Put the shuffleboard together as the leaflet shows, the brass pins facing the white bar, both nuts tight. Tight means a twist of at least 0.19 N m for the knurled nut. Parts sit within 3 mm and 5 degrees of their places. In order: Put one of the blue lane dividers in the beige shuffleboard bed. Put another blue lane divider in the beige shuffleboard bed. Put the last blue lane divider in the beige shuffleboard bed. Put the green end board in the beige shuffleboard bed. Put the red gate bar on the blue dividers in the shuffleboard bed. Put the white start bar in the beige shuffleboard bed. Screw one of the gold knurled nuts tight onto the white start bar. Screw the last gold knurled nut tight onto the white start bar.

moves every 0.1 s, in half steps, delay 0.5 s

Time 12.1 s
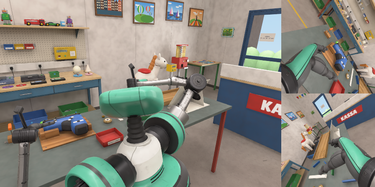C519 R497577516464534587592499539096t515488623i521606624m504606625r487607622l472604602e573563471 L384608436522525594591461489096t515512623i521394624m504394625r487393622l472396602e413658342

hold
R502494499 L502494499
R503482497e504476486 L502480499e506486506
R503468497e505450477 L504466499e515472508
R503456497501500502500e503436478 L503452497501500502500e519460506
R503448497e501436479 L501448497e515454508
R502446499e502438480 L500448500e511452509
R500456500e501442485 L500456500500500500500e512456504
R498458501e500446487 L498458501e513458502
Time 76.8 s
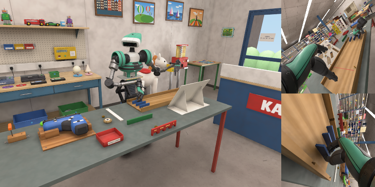C519 R494665668454580461561497421005t514536624i523557626m506556626r490543556l478542551e417634712 L605613771484582445523557579096t515512623i521394624m504394625r487393622l472396602e558628851

Rt501510497i500495498m500494498
R501500502t500503499i500498499m500498499
Rt500499500i500501500m500501500
R500500500t500499500i499501500
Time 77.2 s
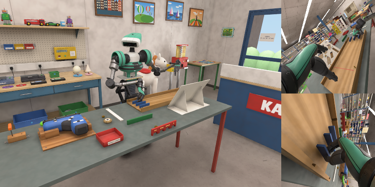C519 R494665668449578463561502421005t514536624i523557626m506556626r490543556l478542551e420634711 L605613771484582445523557579096t515512623i521394624m504394625r487393622l472396602e558628851

Rt500498500i499502500m500502500
Rt500498500i500503500m500503500
Rt500495500i500506500m500507500r500499501l500499501
Rt501490500i500510500m500511500r500499502
Ri500509500r500498506l501498505
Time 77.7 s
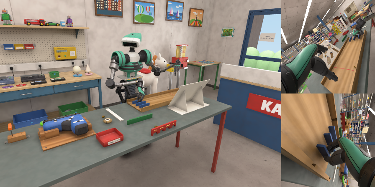C519 R495665668450578463561502421008t514534625i523558626m506557626r490543556l478542551e420634711 L605613771484582445523557579096t515512623i521394624m504394625r487393622l472396602e558628851

Ri501506500r500499504l501499504
Rr500498504l501498504
Rr500499505l501499503
R500496500i500501500m500502500
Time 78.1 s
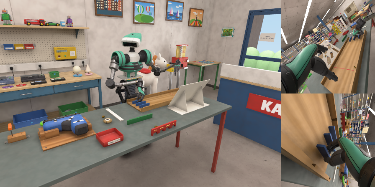C519 R494665668450578463561502421016t514531625i523562626m506562626r490542556l478541551e420634711 L605613771484582445523557579096t515512623i521394624m504394625r487393622l472396602e558628851

R500482500t500499500m500502499r500501503
R502466499i500501500r500500502l500500501
R511452494500498500500r500500501l500500501
R525446486502498499500l500500501
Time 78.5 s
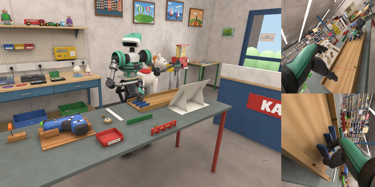C519 R494665668450578463561502421031t515524625i524569626m506569626r490541561l478539556e420634711 L605613771484582445523557579096t515512623i521394624m504394625r487393622l472396602e558628851

R549454469503494497500
R570470456503492497500
R581486450503490497500
R584496447503488495500
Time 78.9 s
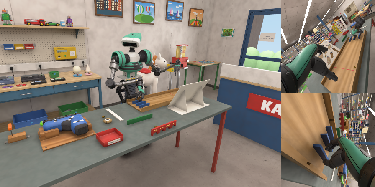C519 R495661667450578463561502421033t515523625i524570626m506571625r490540566l479539558e420634711 L605613771484582445523557579096t515512623i521394624m504394625r487393622l472396602e558628851

R586502447502486493500
R586502447502486493500
R586502449502486493500
R584502449502486493500
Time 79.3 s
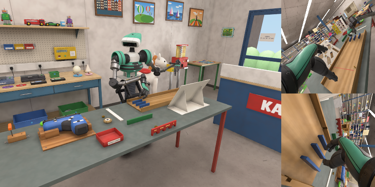C519 R507652660453580463565503424033t515523625i524571626m506571625r490540566l479539559e430632707 L605613771484582445523557579096t515512623i521394624m504394625r487393622l472396602e558628851

R582502450502486493500
R577502452502488493500
R567502459500490494500
R555502467498492494500
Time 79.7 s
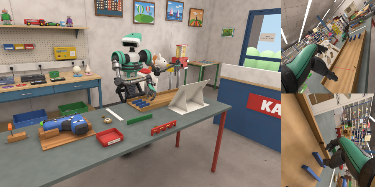C519 R523653650458582461571503429033t515523625i524571626m506571625r490540566l479539559e446628704 L605613771484582445523557579096t515512623i521394624m504394625r487393622l472396602e558628851

R541502476
R526502483
R514502491
hold
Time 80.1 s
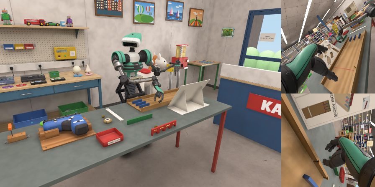C519 R543653637465584460577502436033t515523625i524571626m506571625r490540566l479539559e461620702 L605613771484582445523557579096t515512623i521394624m504394625r487393622l472396602e558628851

hold
hold
hold
hold
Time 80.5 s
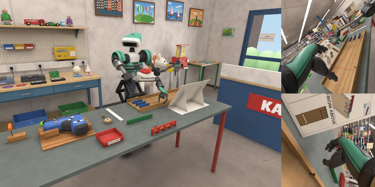C519 R551653633467585458579500438033t515523625i524571626m506571625r490540566l479539559e470613702 L605613771484582445523557579096t515512623i521394624m504394625r487393622l472396602e558628851

B505497494
B512493485
R498502494502500499500 B519488476
R499506490 B526484468
B531480461
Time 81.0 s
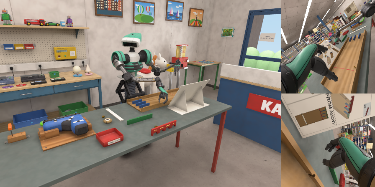C519 R551654633468585458579500439033t515523625i524571626m506571625r490540566l479539559e471613702 L605613771484582445523557579096t515512623i521394624m504394625r487393622l472396602e558628851

B534478457
B536476455
B536477454
B534478456
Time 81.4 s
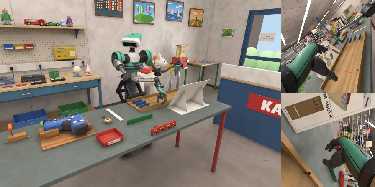C519 R547653628466585458577499436033t515523625i524571626m506571625r490540566l479539559e467613697 L605613764483582445525558578096t515512623i521394624m504394625r487393622l472396602e561628842

B531480461
B526483468
B519488476
B512493485
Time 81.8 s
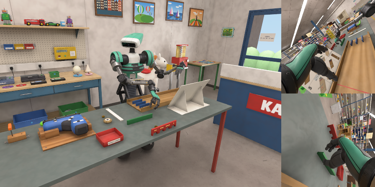C519 R528654602462585464569500427033t515523625i524571626m506571625r490540566l479539559e457613681 L603614731476582448534557575096t515512623i521394624m504394625r487393622l472396602e569628813

hold
hold
hold
hold
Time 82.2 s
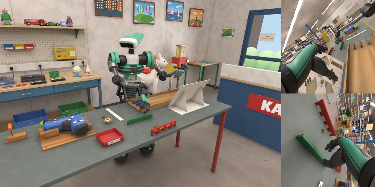C519 R504654577457585469558500419033t515523625i524571626m506571625r490540566l479539559e446613668 L594614694469582452544557570096t515512623i521394624m504394625r487393622l472396602e572628785

hold
hold
R500500500
hold
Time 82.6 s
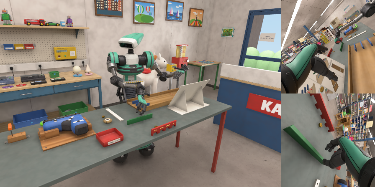C519 R498654574457585470556500417033t515523625i524571626m506571625r490540566l479539559e443613665 L593613688468582453546557568096t515512623i521394624m504394625r487393622l472396602e572628779

hold
hold
R492514496500502500500
R487530494
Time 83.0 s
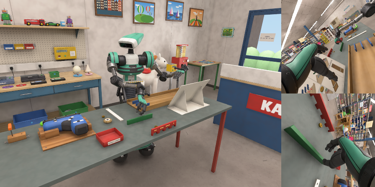C519 R498654574457585470556500417033t515523625i524571626m506571625r490540566l479539559e443613665 L592613688468582453546557568096t515512623i521394624m504394625r487393622l472396602e572628779

R488544496500502500500
R493550498500502500500t500504500i500496500m500498500
R498542501t500506500i500494500m500496500
R500528500i500494500m500496500
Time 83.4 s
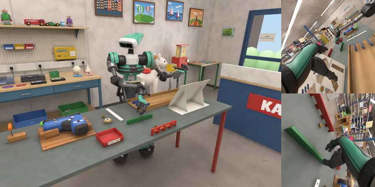C519 R499654574457585470556500417033t515523625i524571626m506571625r490540566l479539559e443613665 L593613689468582453546557568096t515512623i521394624m504394625r487393622l472396602e572628779

R500514500t500506500i500494500m500496500
Rt500505500i500494500m500495500
R499500503t500505500i500494500
Rt500505500i500494500m500495501
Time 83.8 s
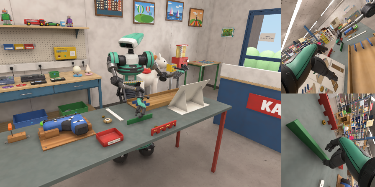C519 R496662573456585471555500416032t515523625i524570626m506571625r490540566l479539559e444614666 L593613689468582453546557568096t515512623i521394624m504394625r487393622l472396602e572628779

Rt500505499i500494499m500495500
Rt500503500i500498500m500495500
Rt500500499m500494499
Rm500495500
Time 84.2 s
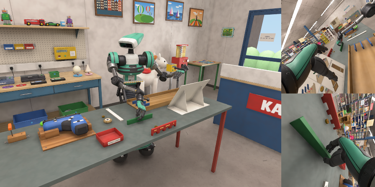C519 R496666573456585471555500416020t515530625i524563626m506567625r490540566l479539559e445614666 L593613689468582453546557568096t515512623i521394624m504394625r487393622l472396602e572628779

Rt501503499i499497499m500499500
Rt501509498i499495498m500499499r500500499
Rt501515497i499493498m500498498r500500497l501501498
Rt501516495i499493497m499495497
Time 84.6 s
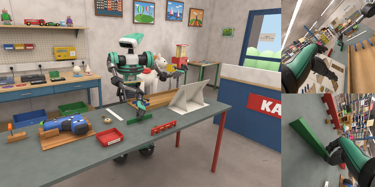C519 R496666573456585471555500416010t515534625i524558626m506560625r490540566l479539559e444615667 L593613689468582453546557568096t515512623i521394624m504394625r487393622l472396602e572628779

R500496500t501514496i498492497m499494497r500500497l501501497
R500484500r500500497
R500466500l500500498
R498454513502496499500t502513496r500500497l500500498
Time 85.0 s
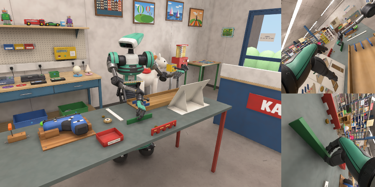C519 R496666573456585471555500416009t515533624i524557626m507558626r490540566l479539559e444615667 L593613689468582453546557568096t515512623i521394624m504394625r487393622l472396602e572628779

R495450529504488499500
R493460542507478496500r500501497l500501498
R492470551509470495500
R491480556511468494500r500501497l500501498
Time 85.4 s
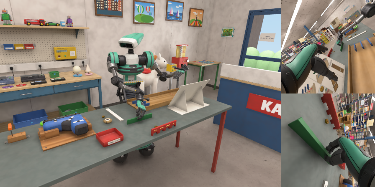C519 R496665573456585471555500416007t514536624i524557626m506558625r490540562l479540556e444615666 L593613689468582453546557568096t515512623i521394624m504394625r487393622l472396602e572628779

R491484556511466494500
R490488554509464495500
R492490551507464496500r500501499l500501499
R492490551507464496500
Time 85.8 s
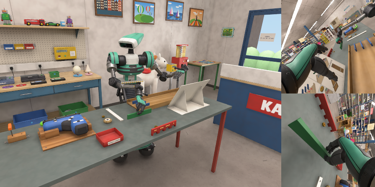C519 R496656579460587470562501422007t514535624i524557626m506558625r490540559l479540554e436619667 L593613689468582453546557568096t515512623i521394624m504394625r487393622l472396602e572628779

R493492549505464496500
R493492549504464494500r499502499
R493492549503464495500
R492492547503464495500
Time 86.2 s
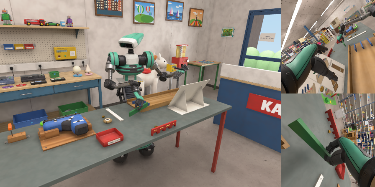C519 R495652591472590467580503440007t514535624i524557626m506558625r490541557l478541552e424624670 L593613689468582453546557568096t515512623i521394624m504394625r487393622l472396602e572628779

R492494547501464496500
R492492547499464496500
R492492547499464496500
R492492547499464496500
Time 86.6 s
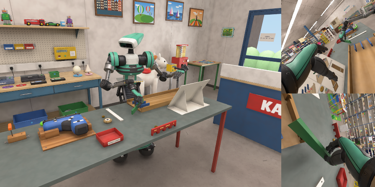C519 R494651601484592464593502464007t514535624i524557626m506558625r490542556l478542551e413626673 L593613689468582453546557568096t515512623i521394624m504394625r487393622l472396602e572628779

R493494549497464497500
R493494549495464497500
R493492549493464498500
R492494551493464498500
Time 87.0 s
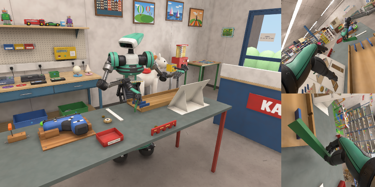C519 R493649612497592461600499490007t514535624i524557626m506558625r490543556l478542551e404627676 L593613689468582453546557568096t515512623i521394624m504394625r487393622l472396602e572628779

R492494553491464499500
R493496555491466497500
R493500555489468497500
R493506551491472499500
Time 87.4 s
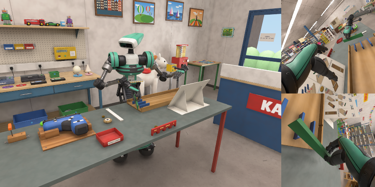C519 R492648622510591459598497517007t514535624i524557626m506558625r490543556l478542551e396625678 L593613689468582453546557568096t515512623i521394624m504394625r487393622l472396602e572628779

R494512540494478500500
R497520522496488499500
R499524509498494501500
R501516502
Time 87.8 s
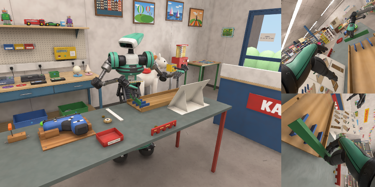C519 R490646634523588458590497543007t514535624i524557626m506558625r490543556l478542551e389624681 L593613689468582453546557568096t515512623i521394624m504394625r487393622l472396602e572628779

R500506500t501513496
hold
hold
R508506491510502492500
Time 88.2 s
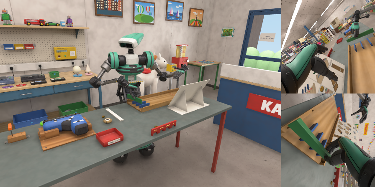C519 R490649642530585457582500557007t514535624i524557626m506558625r490543556l478542551e385623684 L593613689468582453546557568096t515512623i521394624m504394625r487393622l472396602e572628779

R513512483520502485500
R510512486517500488500
R502510493506500494500
R497508499
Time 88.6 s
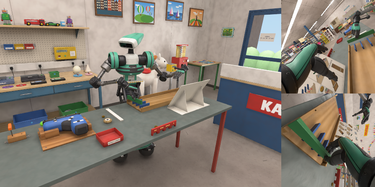C519 R490651642531585457581500558007t514535624i524557626m506558625r490543556l478542551e385624684 L593613689468582453546557568096t515512623i521394624m504394625r487393622l472396602e572628779

R496506501
R496502499
R495502497
R494500496
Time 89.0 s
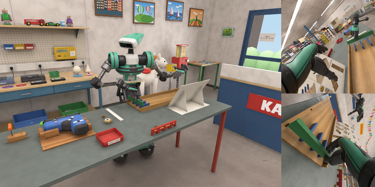C519 R492653640536586465581489557007t514535624i524557626m506558625r490543556l478542551e387625685 L593613689468582453546557568096t515512623i521394624m504394625r487393622l472396602e572628779

R495500497
R499502504501500502500
R504504511499500503500
R505504509501500504500
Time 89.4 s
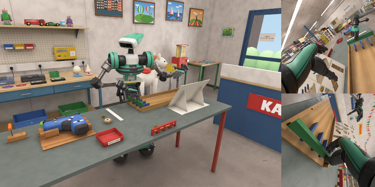C519 R491655640537586466581488557007t514535624i524557626m506558625r490543556l478542551e387626686 L593613689468582453546557568096t515512623i521394624m504394625r487393622l472396602e572628779

R503504503
R498502501503500503500
R496502499
R495502497
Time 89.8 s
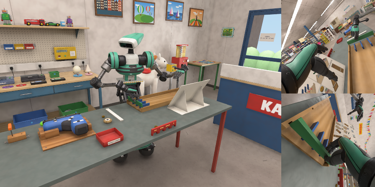C519 R490655640537586466581488557007t514535624i523557626m506558625r490543556l478542551e386626686 L593613689468582453546557568096t515512623i521394624m504394625r487393622l472396602e572628779

R496500499501500502500
R501502502498500507500
R507504502496498512500
R505504503495500510500
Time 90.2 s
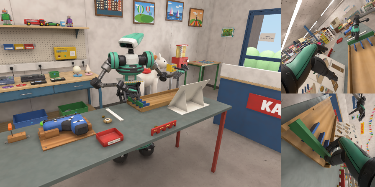C519 R491656641535588466582489556007t514535624i523557626m506558625r490543556l478542551e387626685 L593613689468582453546557568096t515512623i521394624m504394625r487393622l472396602e572628779

R503500501497500505500
hold
hold
Rt501516494i499490496m500493497
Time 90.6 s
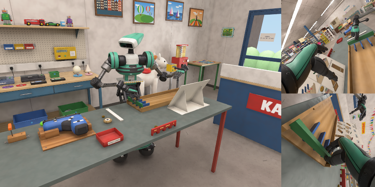C519 R491656641534588467582490556007t514535624i523557626m506558625r490543556l478542551e387626685 L593613689468582453546557568096t515512623i521394624m504394625r487393622l472396602e572628779

R502500499499500503500t503526489i498485494m500489495r500499501
R504502501498500507500t503530486i497483493m499487493
R503506501t503530486m499486493
R500508500499500503500r500501499
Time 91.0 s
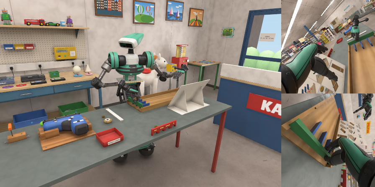C519 R491657641528589465582496557007t514535625i523557626m506558625r490543556l478542551e389625683 L593613689468582453546557568096t515512623i521394624m504394625r487393622l472396602e572628779

R500510500
R500510500
R498510501
R500510500
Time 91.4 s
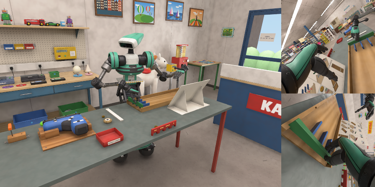C519 R492658641526590464582499557006t514536624i525556626m506558625r490542557l478542551e390625682 L593613689468582453546557568096t515512623i521394624m504394625r487393622l472396602e572628779

R500512500
R500512500
R500510500
R500508500
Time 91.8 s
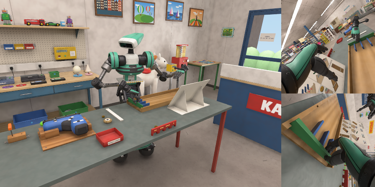C519 R492660641525590463582500557006t514536624i526557626m507558625r490543556l478542551e390626683 L593613689468582453546557568096t515512623i521394624m504394625r487393622l472396602e572628779

R500506500t504530486i495483492
hold
hold
Rt502516495i497491497m499493497
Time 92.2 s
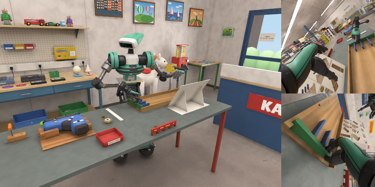C519 R492663641525590463582500557006t514536624i526557626m507558625r490543556l478542551e390626683 L593613689468582453546557568096t515512623i521394624m504394625r487393622l472396602e572628779

R500500500t499500500i500500501m500500501
Rt500499500i500501500m500501500
R500500500t500499500i500502500m500502500
Rt500499499i500502499m500502499
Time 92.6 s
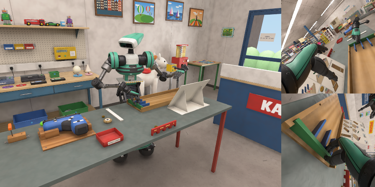C519 R492663641526589463582500557006t515536624i526556625m507557625r490543556l478542551e390627684 L593613689468582453546557568096t515512623i521394624m504394625r487393622l472396602e572628779

Rt500498500i500503500m500503500
Rt500492499i500509499m500508500r500498504l501498502
Rt501489500i499512500m500511500r500499503l500499503
Rt501491500r500498507l501498506
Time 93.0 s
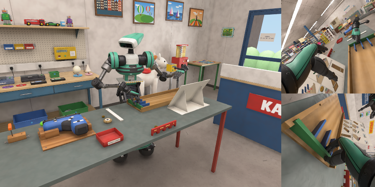C519 R492663641525590463582500557010t514534625i526558626m507559625r490543556l478542551e390627683 L593613689468582453546557568096t515512623i521394624m504394625r487393622l472396602e572628779

Ri498505500m499505500r500500504l500500504
Rt500499500r500500504
Rr500500502l500500502
Rr500500502
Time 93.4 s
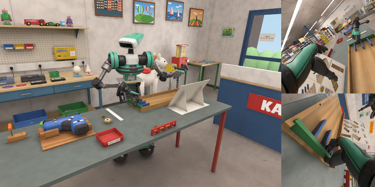C519 R492663641525590463582500557020t514529624i526564625m507564625r490542558l478541552e390627683 L593613689468582453546557568096t515512623i521394624m504394625r487393622l472396602e572628779

Lr500502500
Rr500500502l500500501 Li501500500m501500500r500520501l501508504
Rr500499501 Li502500500r501552487l503537506
Rr500499501 Lm502500500r502563458l507561486
Rr500499501 Li502500500r502544447l506556457
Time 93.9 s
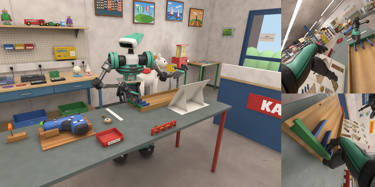C519 R492663641525590463582500557033t515523624i524571625m506571625r490541564l478540558e390627683 L593613689468582453546557568096t515512623i521394624m504394625r487393622l472396602e572628779

Rl501499501 Lr502516459l505528452
Lr501502485l501504470
Lr500500498l500499493
R500496500 Lr500500498l500500498
R500484500 Lr500500498
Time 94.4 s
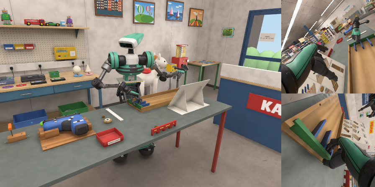C519 R492663641525590463582500557033t515523624i524571625m506571625r490541565l478540559e390627683 L593613689468582453546557568096t515512623i523395624m505394625r488444609l473433608e572628779

R498468501 Lr500500498l500500498
R491450499501502497500 Lr500500498
R480436496503504495500
R456434489508510491500
